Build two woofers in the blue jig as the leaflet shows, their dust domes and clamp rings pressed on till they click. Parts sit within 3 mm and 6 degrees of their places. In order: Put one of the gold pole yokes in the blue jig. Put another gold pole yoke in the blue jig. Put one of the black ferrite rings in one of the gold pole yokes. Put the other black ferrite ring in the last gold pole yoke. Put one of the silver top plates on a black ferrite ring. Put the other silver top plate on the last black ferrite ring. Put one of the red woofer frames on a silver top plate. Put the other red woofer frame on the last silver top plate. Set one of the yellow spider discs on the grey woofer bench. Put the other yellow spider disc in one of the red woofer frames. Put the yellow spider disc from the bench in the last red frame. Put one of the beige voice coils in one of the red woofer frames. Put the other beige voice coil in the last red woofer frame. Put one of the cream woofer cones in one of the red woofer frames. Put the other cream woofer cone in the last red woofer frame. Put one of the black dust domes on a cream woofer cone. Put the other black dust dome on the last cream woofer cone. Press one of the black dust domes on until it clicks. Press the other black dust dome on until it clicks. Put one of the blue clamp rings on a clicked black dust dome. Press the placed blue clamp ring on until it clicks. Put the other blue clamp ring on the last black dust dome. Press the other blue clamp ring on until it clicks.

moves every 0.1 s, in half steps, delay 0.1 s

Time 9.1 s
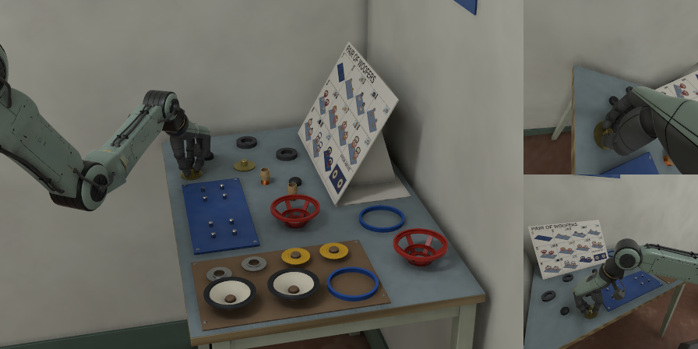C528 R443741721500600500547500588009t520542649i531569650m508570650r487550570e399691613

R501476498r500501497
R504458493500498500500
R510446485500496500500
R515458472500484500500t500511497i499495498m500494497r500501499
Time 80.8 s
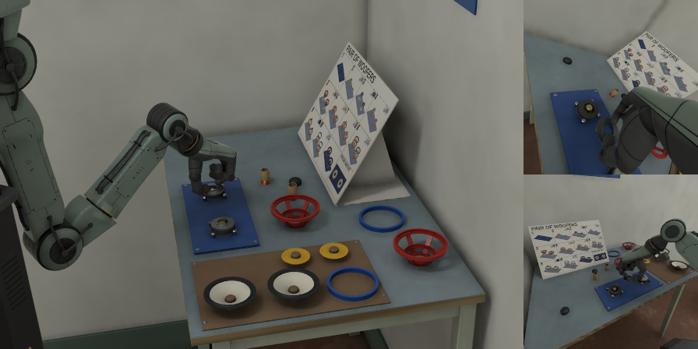C528 R462729676502600501571498571012t523534629i524577631m508554576r487551567e386717604

R494502582
R496520550
R499528523
R500524507
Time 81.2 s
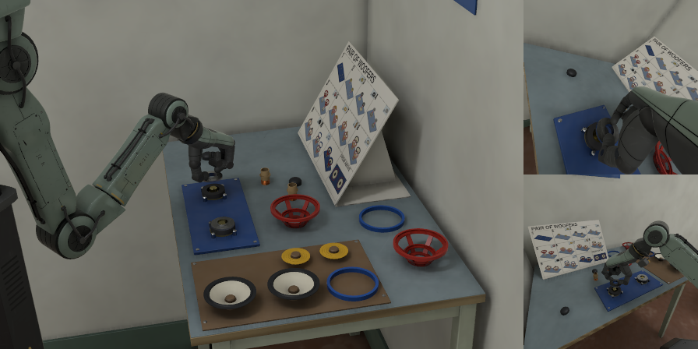C528 R461733689502600502570497571012t523534629i524577631m508554576r487551567e389716609

R500514500
hold
hold
hold
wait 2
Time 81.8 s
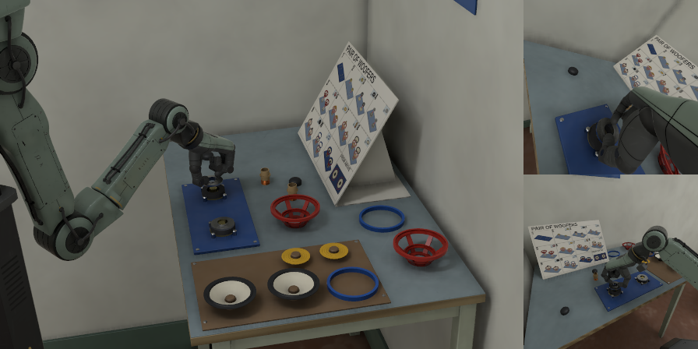C528 R461734689502600502570497571012t523534629i524577631m508554576r487551567e388716608

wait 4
R501510498t498505498m500500499r500501500
R503522499
R500522500
R500516500
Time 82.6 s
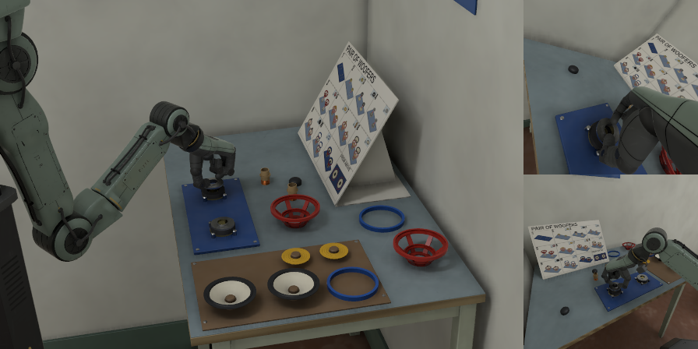C528 R461737689502600502570497571012t521534629i524577631m508554575r487552567e387716607

R500512500
R500510500
hold
hold
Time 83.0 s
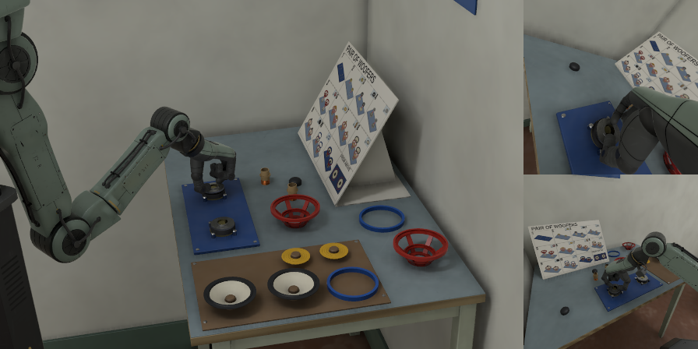C528 R461739689502600502570497571012t521534629i524577631m508554575r487552567e387717606

R500506500
Rt501505498i501493497
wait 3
R500498500
R500490500
R500490500
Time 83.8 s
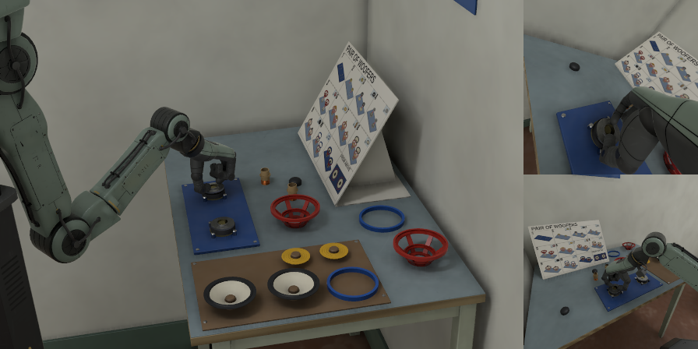C528 R461739689502600502570497571012t521534629i523576631m508554575r487552567e387717607

R500494500
hold
hold
hold
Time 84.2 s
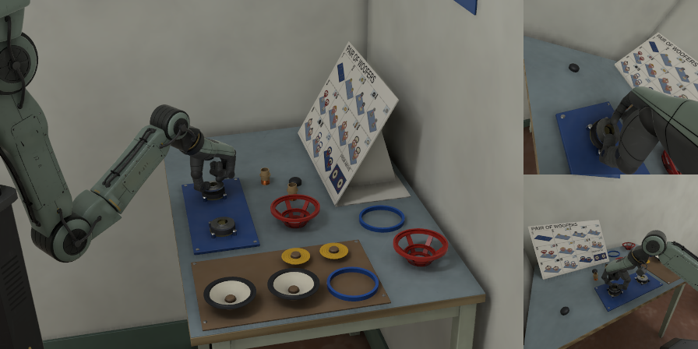C528 R461738689502600502570497571012t521534629i523576631m508554575r487552567e387716607

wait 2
R501498498502500504500
R501500498506500506500
R500500500507500507500
R500500500507500507500
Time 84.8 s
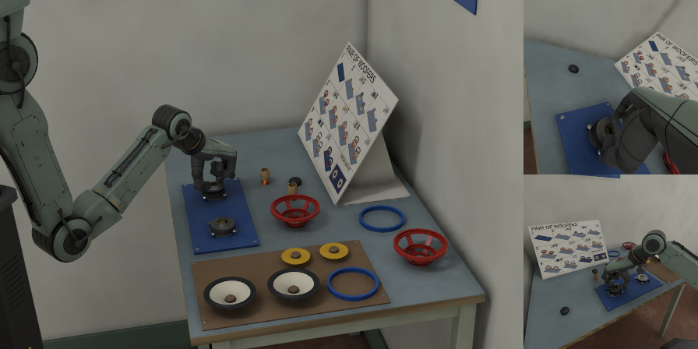C528 R461738689498600505570497571012t521534629i523576631m508554575r487552567e388716606

R500500500504500505500
R500500500
hold
hold
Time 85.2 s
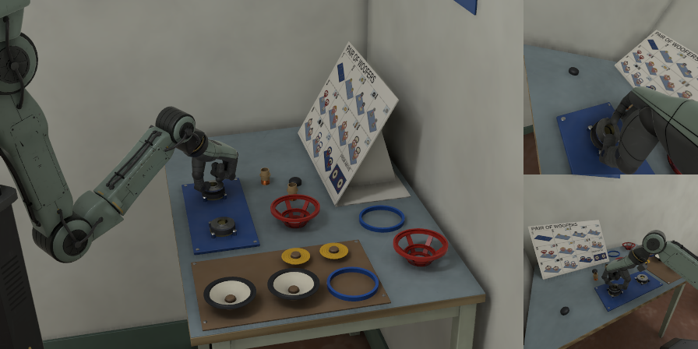C528 R461738689496600507571498571012t521534629i523576631m508554575r487552567e388716606

Rt502505497
hold
hold
R500504500
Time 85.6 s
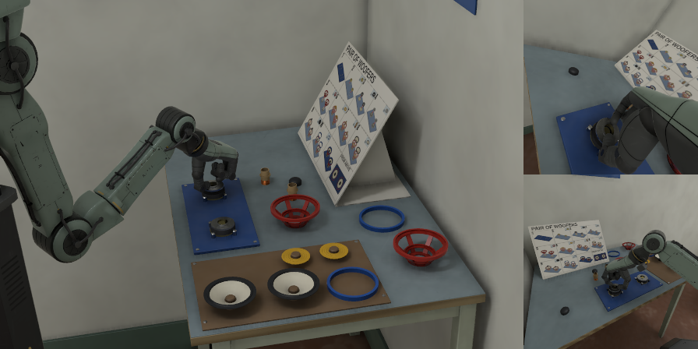C528 R461738689496600507571498571012t523534629i523576631m508554575r487552567e388716606

R500508500
R500510500
R500508500
R500506500
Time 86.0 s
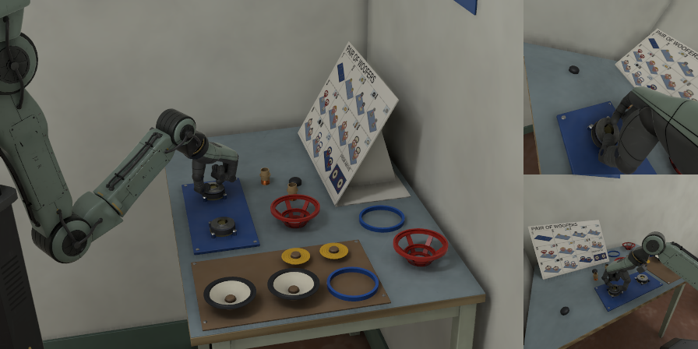C528 R461740689496600507571498571012t523534629i523576631m508554575r487552567e387717606

hold
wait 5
Rt500503499i501496499
Rt499500500i500499500
Rt500499500i500501500
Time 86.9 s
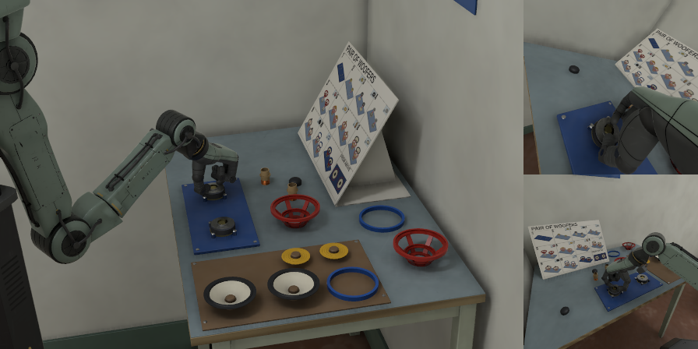C528 R461740689496600507571497571012t523534629i524576631m508554575r487552567e387717606

hold
Rt501498500i500502500
Rt500498500
Rt500494501i499505500
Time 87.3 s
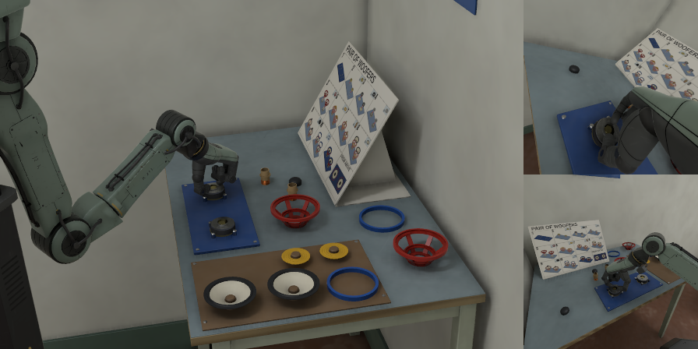C528 R461740689496600507571498571014t523533629i524578631m508554575r487552567e387717606

Ri499505500
Rt500495501i499505500
Ri500501500
Ri500499500
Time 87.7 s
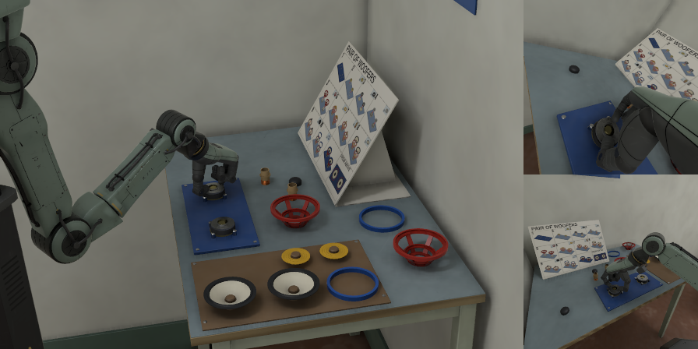C528 R461740689496600507571498571022t523528629i523583631m508554575r487552567e387717606

Rt499500500i500499500m499499514r500497512
Rt499503499i500497499m500499513
Rt500506498i501495498m500500507r500499506
Rt500507499i501494498m500500496r500500497
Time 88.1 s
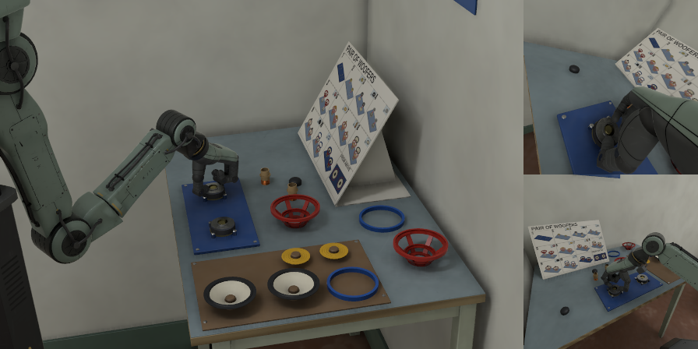C528 R461740689496600507571498571017t522530628i523580630m508552587r487549578e387717606

R500488500t500500501i500503501m500500502r500500502
R500468500
R510452492
R530442477498502499500
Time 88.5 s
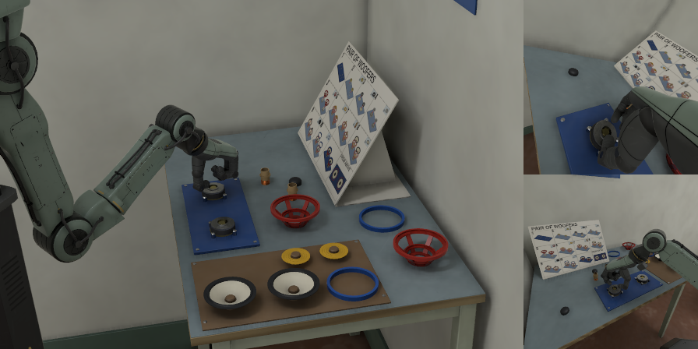C528 R462733688496600507571498571018t522531629i523582631m508552589r487549580e389716607

R553450460497504501500m500500501
R572470449496506499500
R583484440
R584488438497504498500
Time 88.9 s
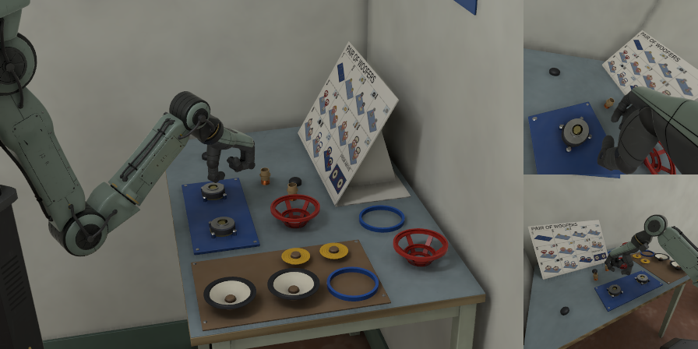C528 R476727678497600505573499569018t522531629i523583631m508552590r487549580e398714610

R584488438495506497500
R584488438494506498500
R582488437495506497500
R581488439495506497500
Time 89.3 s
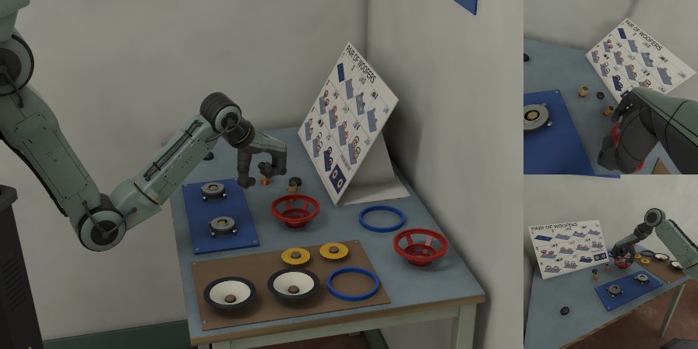C528 R495724664499600502576500566018t522531629i523583631m508552590r487549580e409711610

R567500449495506497500
R544518469
R522526485
R506522494
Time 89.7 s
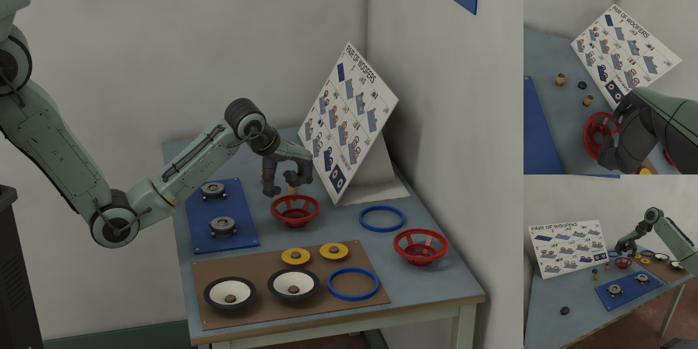C528 R506727656499600500577500564018t522531629i523583631m508552590r487549580e414710608

R500514500
hold
hold
hold
Rt500499501i499501502m500500501
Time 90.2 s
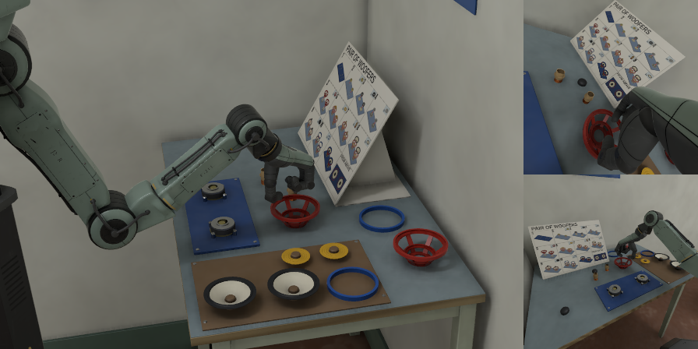C528 R506728656500600500577500564018t522531629i523583631m508552590r487549580e413710608

Rt500493510i499510512m499501514
Rt501478519i501526519m498517540
Rt501466518i504535515m499544554
Rt500467508i506527506m501568542
Rt497480500i507511500m502549519
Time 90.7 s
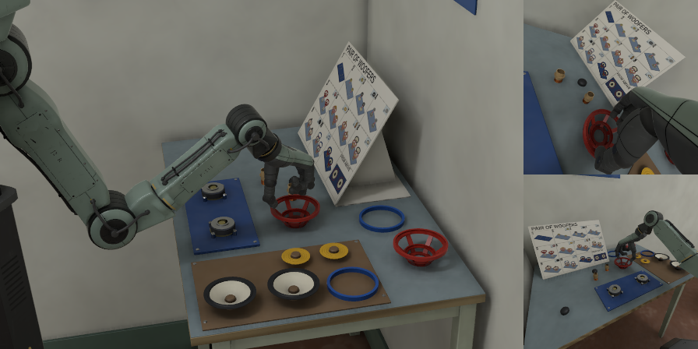C528 R506728656500600500577500564092t523497650i526620651m507594647r487549580e413710608

Rt496490498i505505499m502530502
Rm501512499
hold
Rt501504501i497507497m497507499
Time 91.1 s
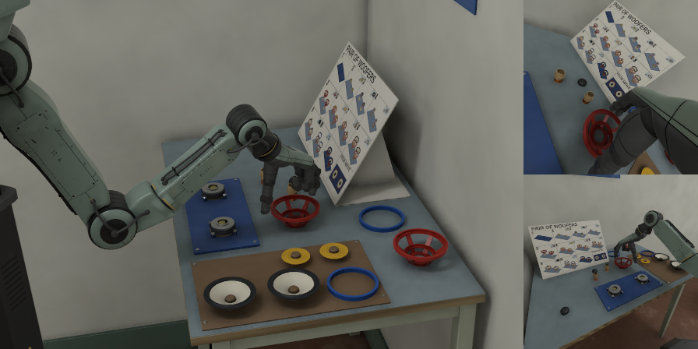C528 R506728656500600500577500564115t519487647i531625649m508625650r487549580e413710608

Ri499511495m497516496
Ri500511495m497515496
Ri501514493m499512497
Ri501515492m500507499
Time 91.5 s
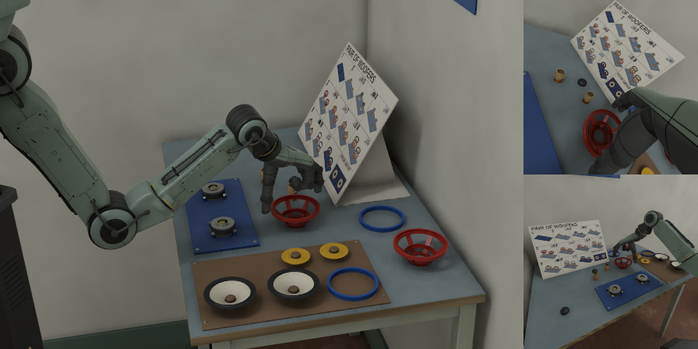C528 R506728656500600500577500564115t521492649i530636644m505640646r487549580e413710608

Ri501514492m500505500
Ri501509494m500505499
Rm500503500
hold
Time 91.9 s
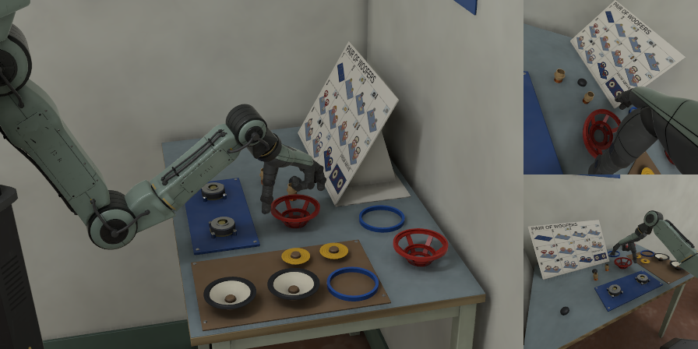C528 R506728656500600500577500564115t521492649i531650637m505649645r487549580e413710608

hold
R499514502500506500500
R499528502500510500500
R497540501500508500500
R498542499
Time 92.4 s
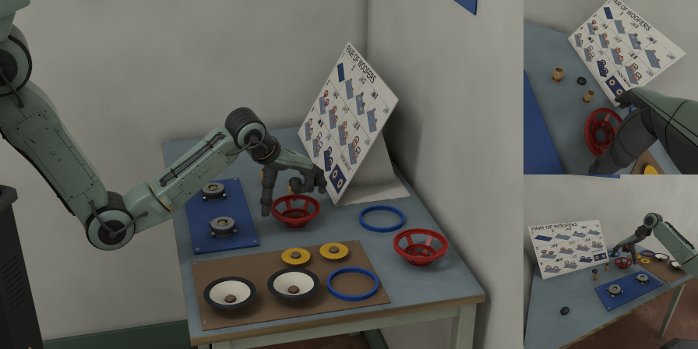C528 R506734656500600500580500560115t521492649i531650637m505649646r487549580e410711608

R500534500
R500524500
hold
R500504500
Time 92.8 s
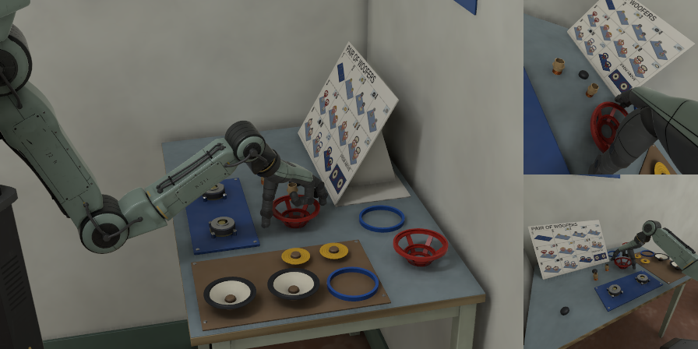C528 R506739656500600500580500559115t521492649i531650637m505648646r487549580e408712607

hold
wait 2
Rt501507501m500491504
Rt502511501m499491503
Rt502511501m499491503
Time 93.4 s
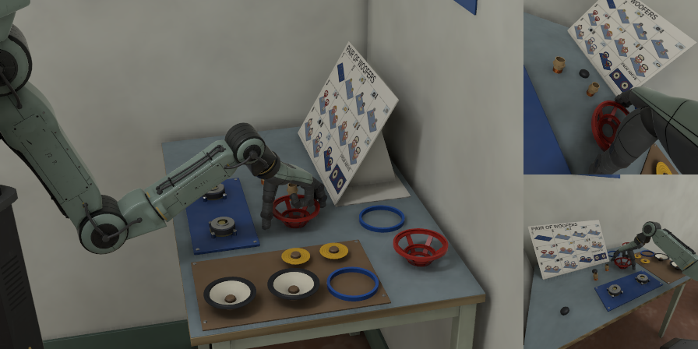C528 R506739656500600500580500559115t522500650i531650637m505640649r487549580e408712607

Rt502511501m500491503
Rt502511500m500491503
Rt501510499m500491502
Rt501508499m500491502
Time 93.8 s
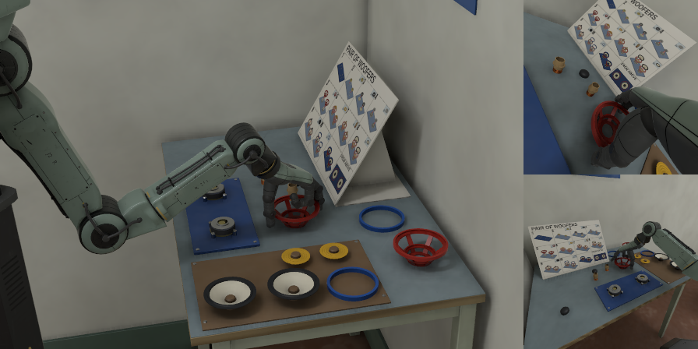C528 R506739656500600500580500559113t524510649i531650637m504633651r487549580e408712607

Rt501509499m501491502
Rt501510501m501491502
Rt501508501
Rm501491502
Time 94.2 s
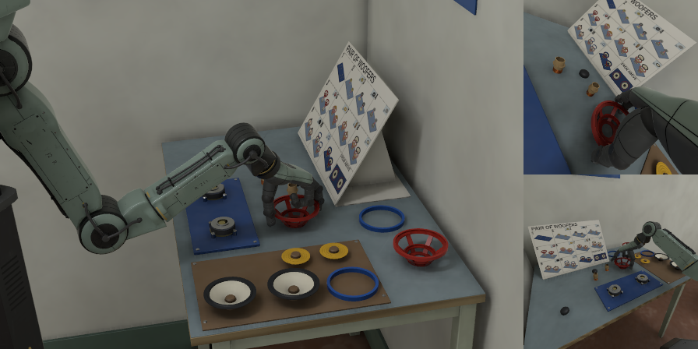C528 R506739656500600500580500559112t526510650i531650637m504632651r487549580e408712607

Rt500507501
R500498500
R500490500
R497476501
R488458507
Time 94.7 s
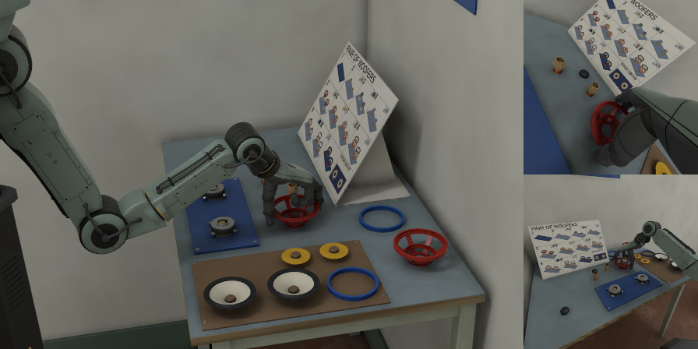C528 R506738656500600500580500559113t526509650i531650637m505632651r487549580e409712607

R477446516499502502500
R452456533497504501500
R428474548500506500500
R416486555500508500500
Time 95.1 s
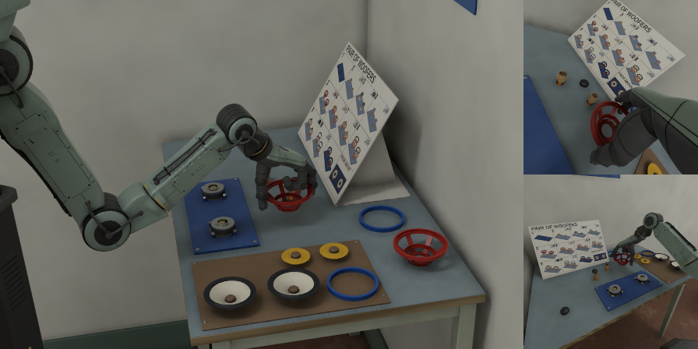C528 R496728663500600500582500557113t526509650i531650637m505632651r487549580e405713609

R418486556500508500500
R418486556499506502500
R418486556499506502500
R418486556502508501500
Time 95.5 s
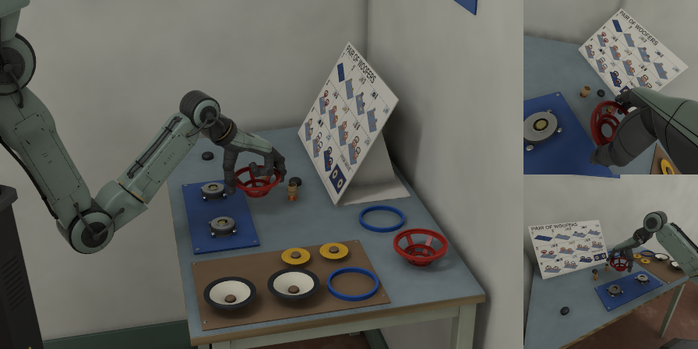C528 R479725673500600499585500553113t526509650i531650637m505632651r487549580e397714611

R418486556502508501500
R420486555499506502500
R425490551499504502500
R449508534502504501500
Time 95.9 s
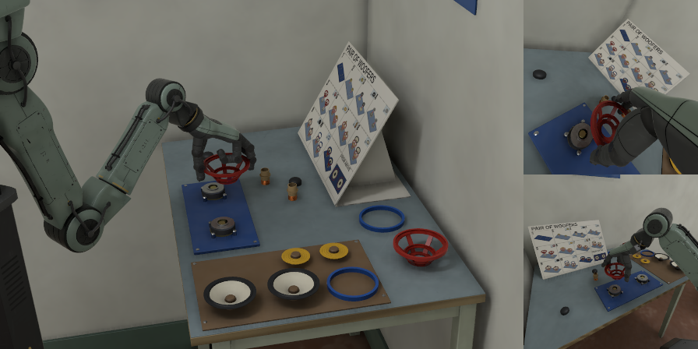C528 R461722686501600499588500547113t526509650i531650637m505632651r487549580e391715614

R475526517
R491526506
R497518501
R500508500
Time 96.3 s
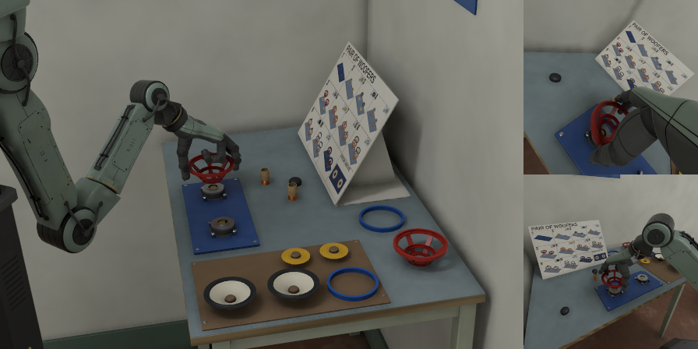C528 R456727689500600500589500546113t526509650i531650637m505632651r487549580e389716612

hold
hold
hold
hold
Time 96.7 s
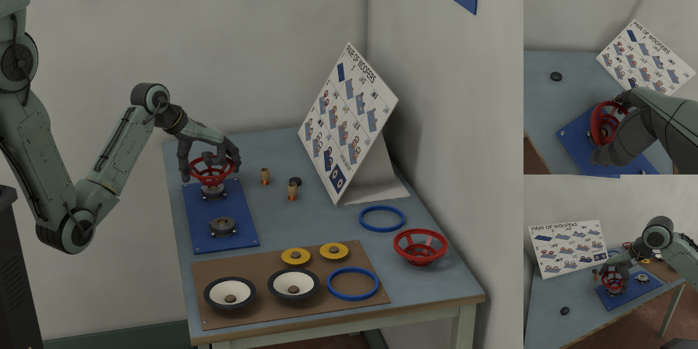C528 R456727689500600500589500546113t526509650i531650637m505632651r487549580e388716612

hold
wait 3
R501512498
R501524498
R501524498
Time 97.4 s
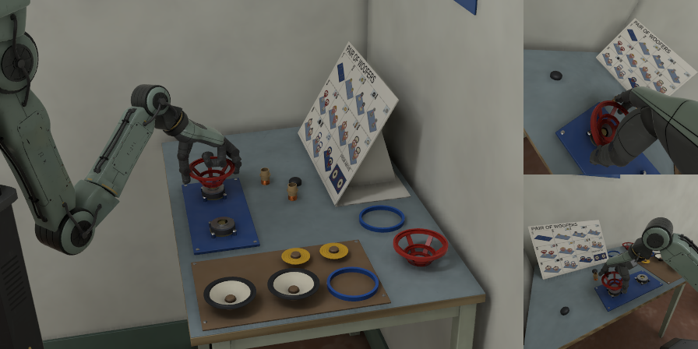C528 R456730689500600500589500546113t526509650i531650636m505632651r487549580e388716611

R498516499
R500508500
hold
hold
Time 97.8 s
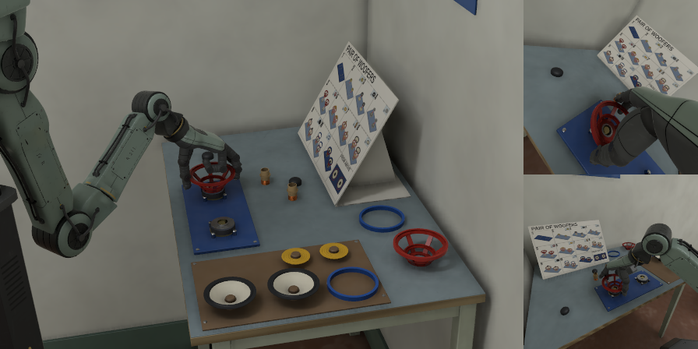C528 R456732689500600500589500546113t526509650i531650636m505632651r487549580e387716610

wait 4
Rt497487499i500503498m500509498
Rt497491500
Rt496492500i500503498m500509498
Rt498492499i500502498m500509497
Rt499492499m500509497
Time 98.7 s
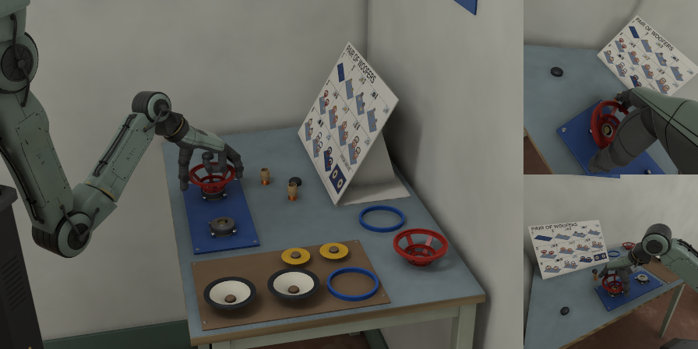C528 R456732689500600500589500546115t523498650i531653634m505643648r487549580e387716610

Rt499493498i500502498m501506497
Rt500497499i500503497
Ri500503498
Rt500500501
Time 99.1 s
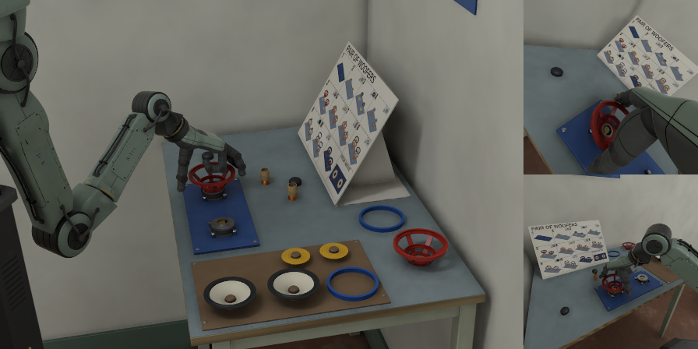C528 R456732689500600500589500546115t522491649i530651636m505649646r487549580e387716610

hold
Rt500501500i500502498
hold
R500496500t500501500i501500500
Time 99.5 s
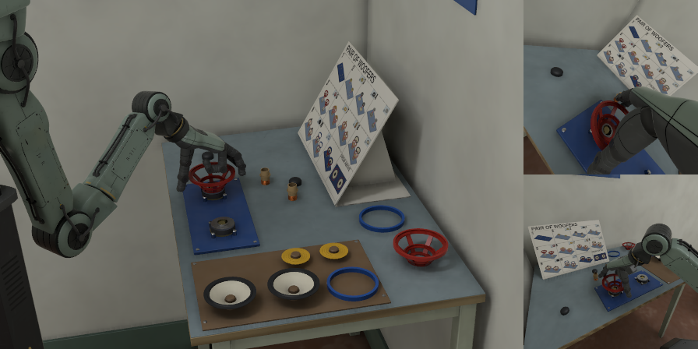C528 R456732689500600500589500546115t522491649i530652635m505649645r487549580e387716610

R500480500i501503498
R501458498
R512434493i500501499
R528424483
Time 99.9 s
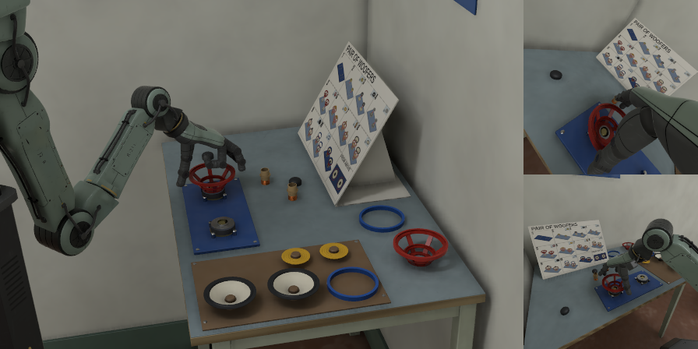C528 R456726689500600500589500546115t522492649i531654634m506649645r487549580e390715614

R555450464499502502500
R579484449
R589502441500502500500
R590504440
